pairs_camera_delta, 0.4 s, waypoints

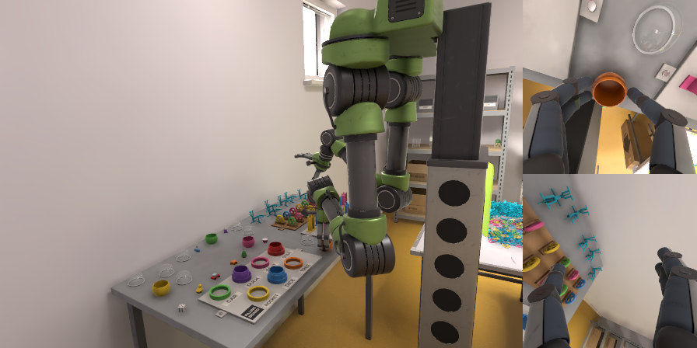R 201 -18 1493, -53 31 79, -33 -93 15, 126, tips 0 -75 146, 12 74 147, -12 74 147. L 234 249 1159, 6 98 21, 34 -22 92, 49, tips 0 34 145, 12 -33 147, -12 -33 147. Base. Camera 532, -6 -98 -21

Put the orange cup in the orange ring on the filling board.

R: position x=+0 y=+0 z=+0 index index_x=+0 index_y=+0 index_z=+0 middle middle_x=+0 middle_y=+0 middle_z=+0 | L: position x=+0 y=+2 z=+0 grip=-22 thumb thumb_x=+0 thumb_y=-11 thumb_z=-2 index index_x=+0 index_y=+9 index_z=-2 middle middle_x=+0 middle_y=+9 middle_z=-2 | base forward=+0 left=+0 turn_left=+0.0
